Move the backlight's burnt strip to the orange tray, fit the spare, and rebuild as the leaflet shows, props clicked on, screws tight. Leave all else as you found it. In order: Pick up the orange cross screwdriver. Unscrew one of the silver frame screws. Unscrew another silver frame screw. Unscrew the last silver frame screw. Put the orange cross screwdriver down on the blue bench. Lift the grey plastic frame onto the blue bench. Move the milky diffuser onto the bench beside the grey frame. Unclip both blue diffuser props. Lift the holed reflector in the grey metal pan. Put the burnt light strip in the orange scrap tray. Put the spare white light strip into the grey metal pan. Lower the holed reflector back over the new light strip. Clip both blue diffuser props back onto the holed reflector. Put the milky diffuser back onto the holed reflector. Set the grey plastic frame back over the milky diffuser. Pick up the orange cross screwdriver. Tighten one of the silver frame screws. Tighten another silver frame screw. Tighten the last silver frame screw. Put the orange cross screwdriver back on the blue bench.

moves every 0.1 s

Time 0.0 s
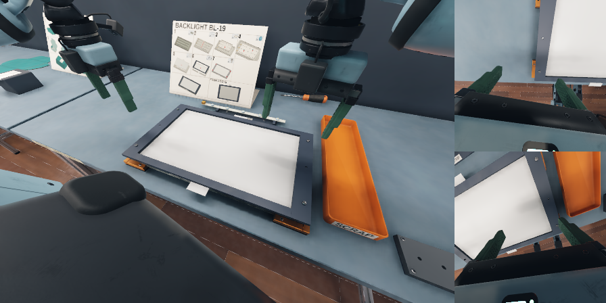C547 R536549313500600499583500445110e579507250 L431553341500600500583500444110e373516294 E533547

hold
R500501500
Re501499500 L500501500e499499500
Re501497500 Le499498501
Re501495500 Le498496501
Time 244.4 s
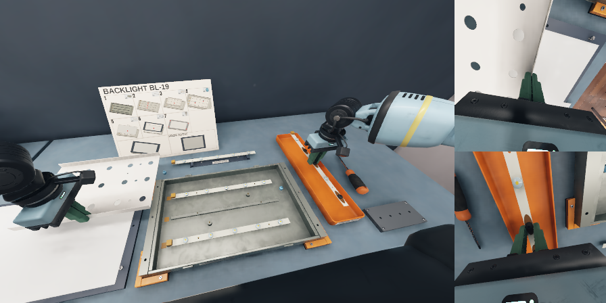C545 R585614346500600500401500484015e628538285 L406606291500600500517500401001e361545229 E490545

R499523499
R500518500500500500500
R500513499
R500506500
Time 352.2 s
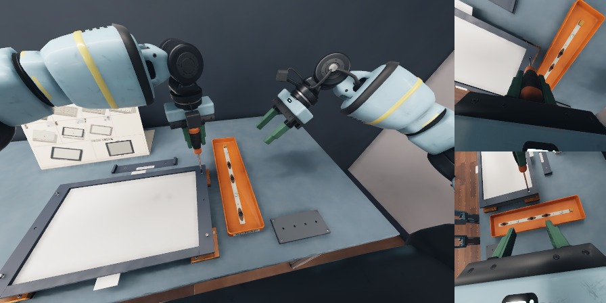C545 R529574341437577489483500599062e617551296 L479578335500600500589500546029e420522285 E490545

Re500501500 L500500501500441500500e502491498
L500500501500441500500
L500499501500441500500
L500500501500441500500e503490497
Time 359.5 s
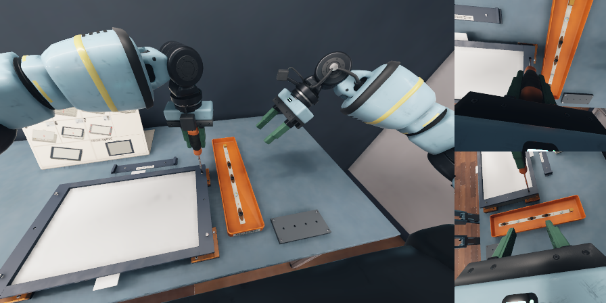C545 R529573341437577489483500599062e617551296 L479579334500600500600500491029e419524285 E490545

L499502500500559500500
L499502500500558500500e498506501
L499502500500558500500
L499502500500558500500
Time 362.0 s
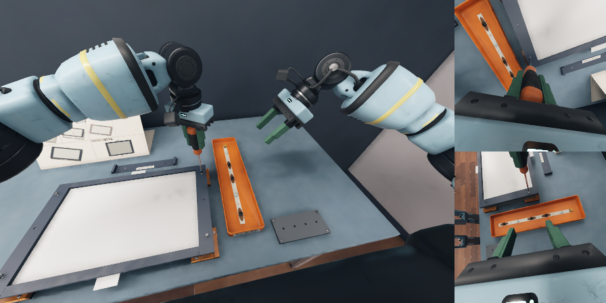C545 R529573341437577489483500599062e617551296 L478579335500600500410501543029e419532287 E490545

L500502500500514500500
L500502500500515500500
L500502500500517500500
L500500500500495500500
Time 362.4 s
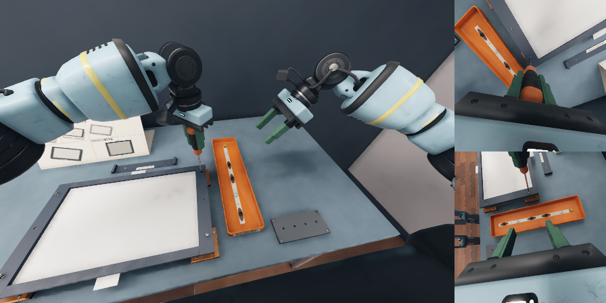C545 R529574341437577489483500599062e617551296 L478579335501600500420501560029e419533287 E490545

hold
hold
hold
hold
L500496500
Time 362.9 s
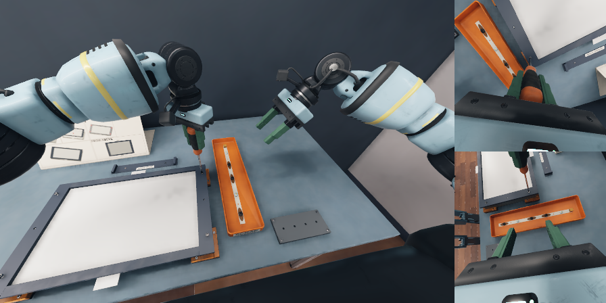C545 R529574341437577489483500599062e617551296 L478579335501600500414501552029e419533287 E490545

L500491500500497500500
L498487499500478500500e499490498
L495487496500459500500e494489496
L488492491499450500500e486492494
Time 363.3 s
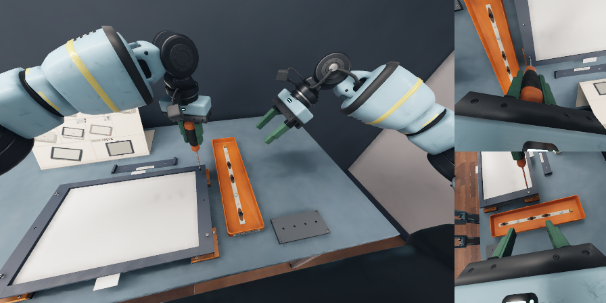C545 R529574341437577489483500599062e617551295 L477574334501600500401501513029e418530286 E490545

L480497485499449500500e477494491
L474499481499448500500
L470499478500448500500
L469500476499448500500e466497482
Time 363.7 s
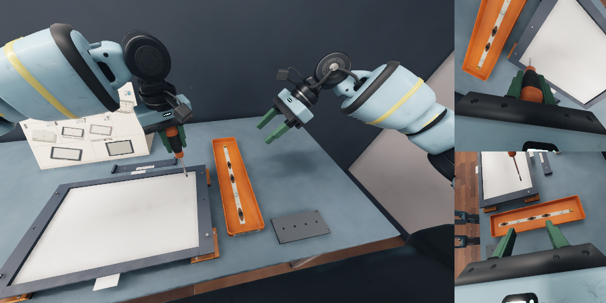C545 R529573341437577489483500599062e617551295 L465574325501600501421501439029e405528281 E490545

L469499476499448500500e468494480
L469499477499448501500e470494479
L469500477499448500500e470496477
L469500477499448500500e470497475
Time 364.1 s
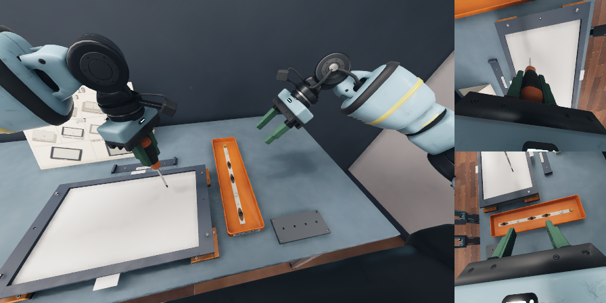C545 R529574341437577489483500599062e617551295 L452574315501600500487500401029e391526271 E490545

L469498477499448500500e472496474
L468500476499448500500e474497472
L469500476499448500500e475497470
L469500477500448500500e476498469
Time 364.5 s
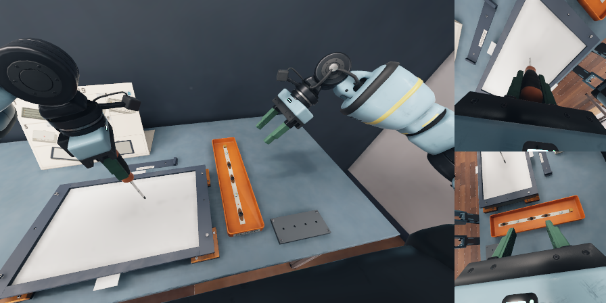C545 R529574341437577489483501599062e617550295 L438574305501600500561500420029e379524259 E490545

L469499477500448500500e477501468
L469497477500448500500e479501467
L469501476499448500500e481503467
L469500476499448500500e482504465
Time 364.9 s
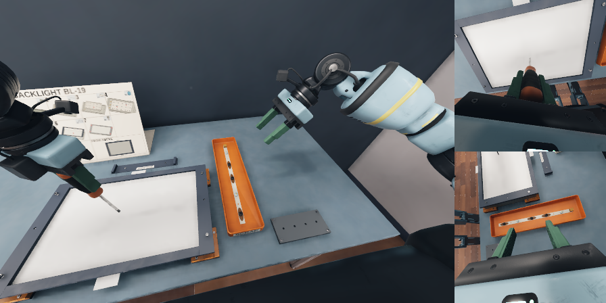C545 R529574341437577489483500599062e617551296 L424573294500600500599500487029e369526244 E490545

L469499477500448500500e484504464
L469500477500449500500
L469498477500449500500
L469499476499448500500
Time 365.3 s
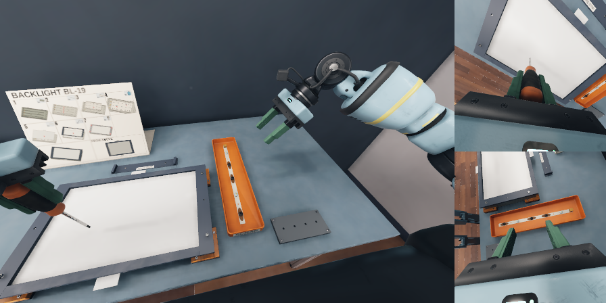C545 R529573341437577489483500599062e617551295 L411573284500600500580500560029e362529228 E490545

L469500477500448500500
L469500477500448500500
L469499476500448500500
L470499477500448500500
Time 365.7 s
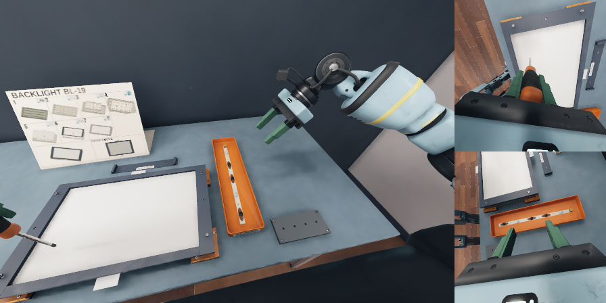C545 R529573341437577489483500599062e617551295 L397573274500600500513500599029e359536212 E490545

L471500479500449500500
L475500482500449500500
L480499485500451500500
L485499488500463500500
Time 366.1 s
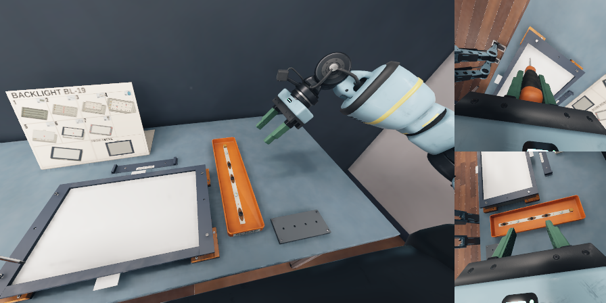C545 R529574341437577489483500599062e617551296 L388573267500600500449500586029e359542200 E490545

L489500492499478500500
L495500496499490500500
hold
hold
hold
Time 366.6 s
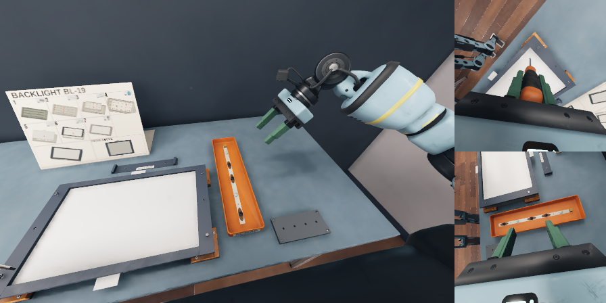C545 R529574341437577489483500599062e617551295 L385573265500600499433500574029e359543197 E490545

hold
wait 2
L490501498501500500500
L480503496
L475505494
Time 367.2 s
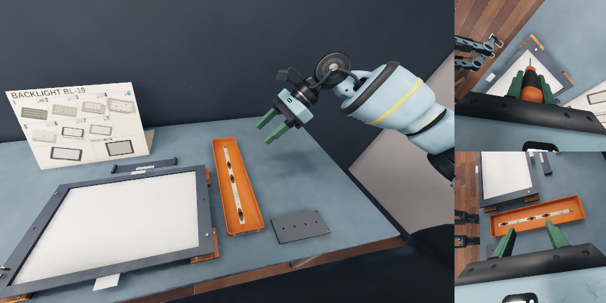C545 R529574341437577489483500599062e617551295 L381573264500600500433500574029e359545195 E490545

L477505494
L485506496
L493508498
L498508499
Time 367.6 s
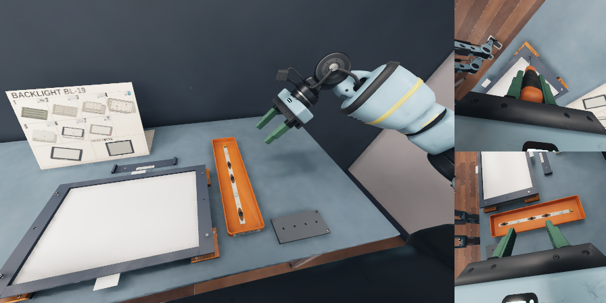C545 R529574341437577489483500599062e617551295 L374576262500600500433500574029e360547191 E490545

L499507499
hold
hold
hold
hold
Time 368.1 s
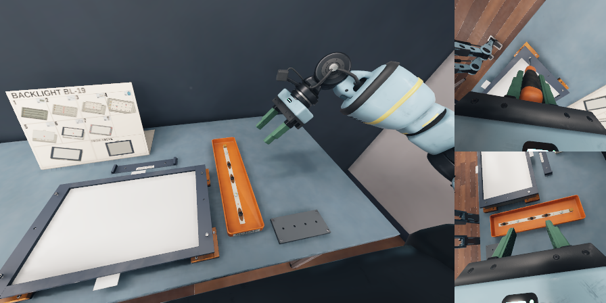C545 R529574341437577489483500599062e617551296 L374578262500600500433500574029e360547190 E490545

hold
L501502500500525501500
L502502500500549501500
L501502499500558501500
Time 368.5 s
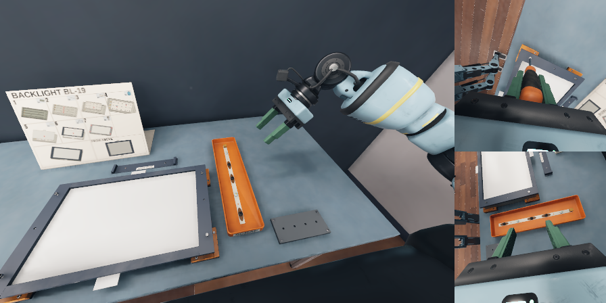C545 R529574341437577489483500599062e617551296 L374578262500600500463500593029e360547190 E490545

L501502498500558500500e502503498
L500503497500557500500
L499503497500557500500
L498502498499557500500
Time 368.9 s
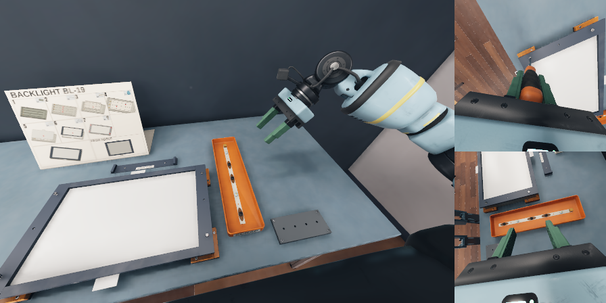C545 R529573341437577489483500599062e617550295 L374577261500600502546499589029e360547188 E490545

Re499500500 L497502499499557501500e500503501
L497502500499557501500
L497502501499557502500
L498502501499557502500
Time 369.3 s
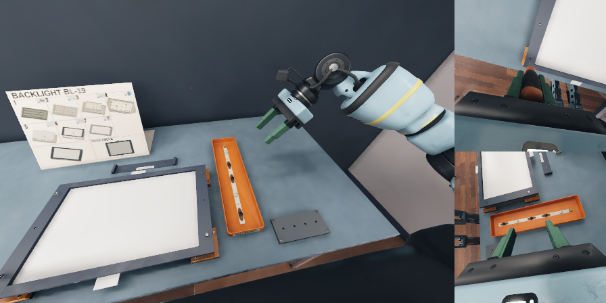C545 R529574341437577489483500599062e617551296 L373578261501600501599499513029e360548189 E490545

L498502501500556502500
L499502501500557502500e501501501
L499502501501559502500
L499502501501559502500
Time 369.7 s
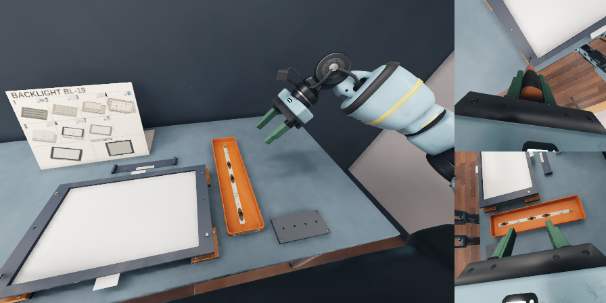C545 R529573341437577489483500599062e617551296 L373578261501600500574499432029e360548189 E490545

L499502501501557502500
L498502501501557501500e501502500
L498502501500557501500
L499501501501557502500
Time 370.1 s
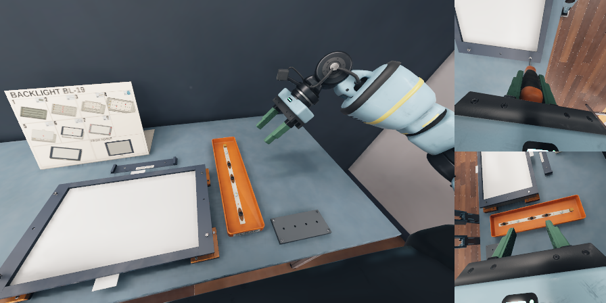C545 R529573341437577489483500599062e617551295 L373577261501600500497500400029e360547189 E490545

L500502501501558502500
Re500500499 L499502502501559501500e500502501
L500502502500560501500
L500500502500550501500
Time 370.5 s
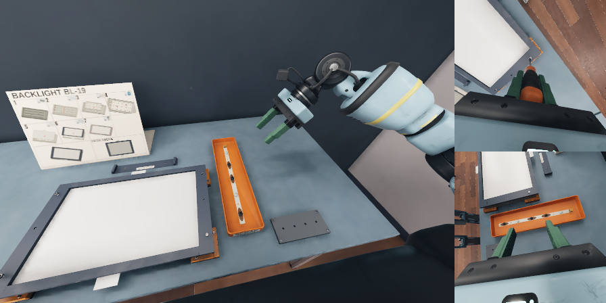C545 R529574341437577489483500599062e617552296 L373578262500600500422500438029e360548190 E490545

L500495501501527501500
L499492500501500501500
L499493499501471500500
L500497499500451499500
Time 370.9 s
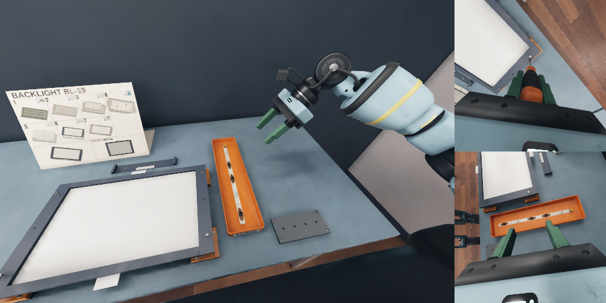C545 R529574341437577489483500599062e617552296 L373576262500600501432501427029e360547190 E490545

L500500499500443499500e501501501
Re501496500 L500500499500441499500
L500500499500442499500
L500500499500443499500
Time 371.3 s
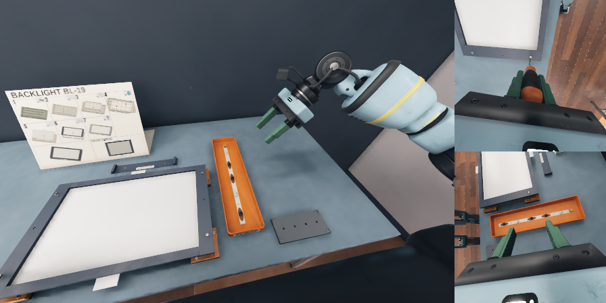C545 R529573341437577489483500599062e617550295 L373575261500600501512501401029e360547190 E490545

L500501499499443499500e501501500
L501500499500444500500
L501500499500444500500
L501500499500443499500
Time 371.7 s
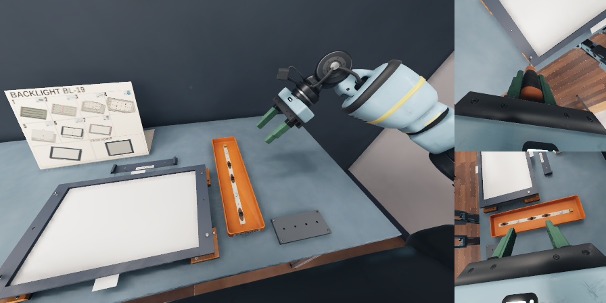C545 R529573341437577489483500599062e617550295 L373575261500600501583501444029e360547189 E490545

Re499500500 L501500500500443499500e500502501
L501500500500444499500
L501500500500444499500
L501502500500443499500
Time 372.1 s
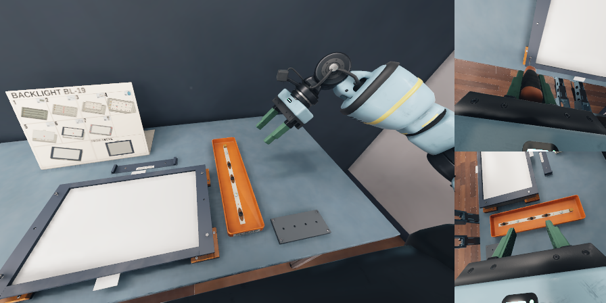C545 R529574341437577489483500599062e617551295 L374576261500600500597500525029e360547189 E490545

L501500501500443499500
L501500501500443499500e501501501
L501500501500443500500
L501500500500444500500
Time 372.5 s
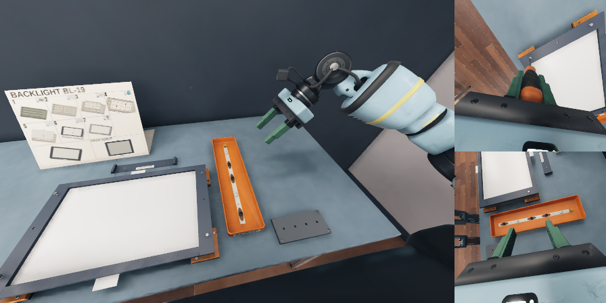C545 R529573341437577489483500599062e617551295 L374576261500600500544500590029e360547189 E490545

L500500501500444499500
L500500501500443499500
Re499500500 L500500501500443499500e500502502
L500500501500443500500
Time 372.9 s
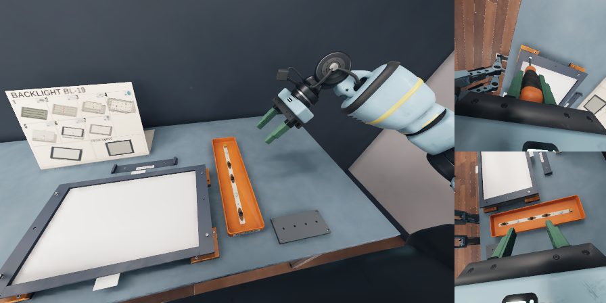C545 R529573341437577489483500599062e617551296 L374576262500600501461500592029e360547190 E490545

L499501501500452500500
L500506500500475500500
L500505500
L500503500500499500500
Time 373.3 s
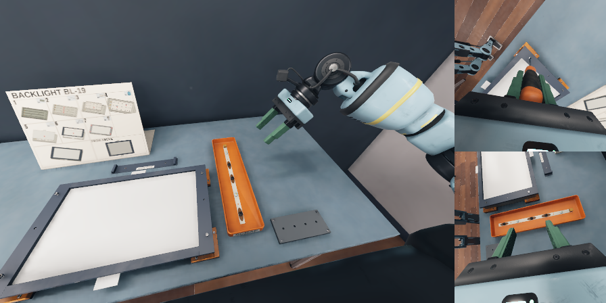C545 R529574341437577489483500599062e617551296 L374578262500600501433500575029e360547190 E490545

hold
hold
L500502500500524500500
L500502499500548501500
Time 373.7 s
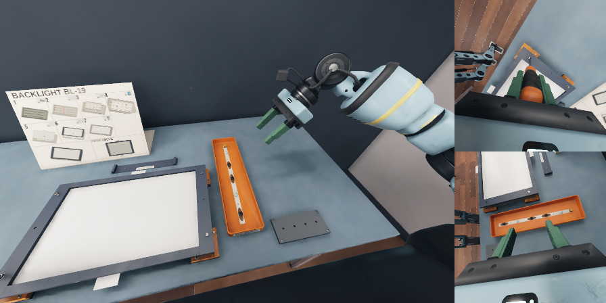C545 R529574341437577489483500599062e617551296 L374578262500600500452500588029e360547190 E490545

L500502499500556501500
L500502499500557500500e501503499
L499502499500558501500
L499502499500558501500
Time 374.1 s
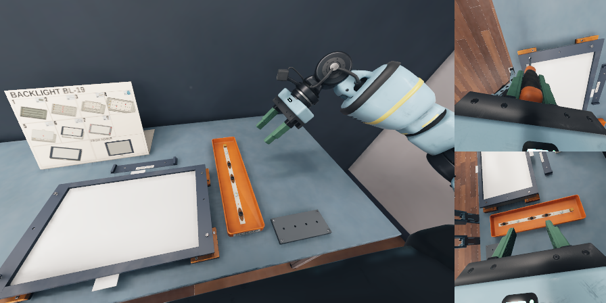C545 R529573341437577489483500599062e617551295 L374577261500600501535499594029e360547189 E490545

L499502499500557501500
Re500500499 L498502499500557501500e500503500
L498502499500558501500
L498502500499558501500
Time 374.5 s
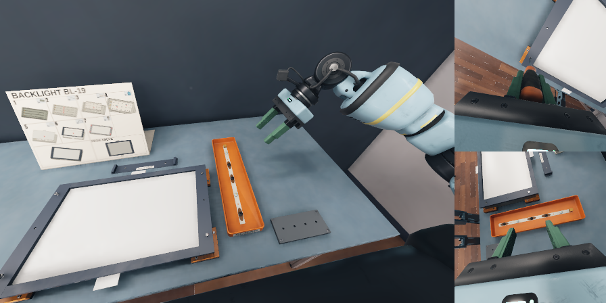C545 R529574341437577489483500599062e617552296 L374578261501600501594499535029e360548189 E490545

L498502500500557502500
L498502500500557502500
L498502500500556502500e501501501
Re501496500 L498502500500557502500
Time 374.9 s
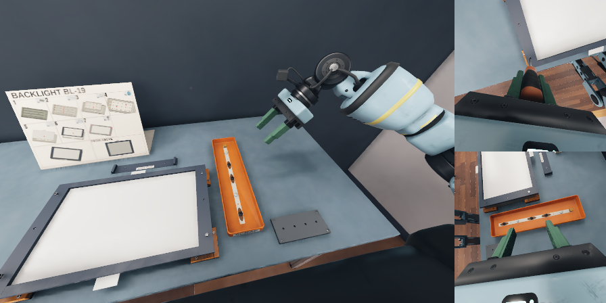C545 R529573341437577489483500599062e617552296 L373578261501600501588500453029e360548188 E490545

L498502501500557502500
L498502501500557502500
L498502501500557502500
L498502501500557502500e500502502
